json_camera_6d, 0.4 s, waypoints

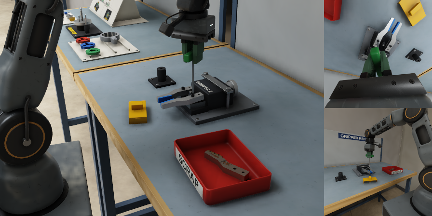R 79 -130 988, 4 89 46, -86 -21 47, 15. Base. Camera 509, -3 -89 -46
{"arm": {"position": [0.079, -0.130, 0.988], "rotation": [-0.511, 0.410, -0.755, -0.859, -0.208, 0.469], "gripper": 0.015}, "base": [0.000, 0.000, 0.000]}

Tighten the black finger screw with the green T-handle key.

{"arm": {"position": [0.077, -0.130, 0.988], "rotation": [0.419, 0.399, -0.816, -0.907, 0.226, -0.355], "gripper": 0.000}, "base": [0.000, 0.000, 0.000]}
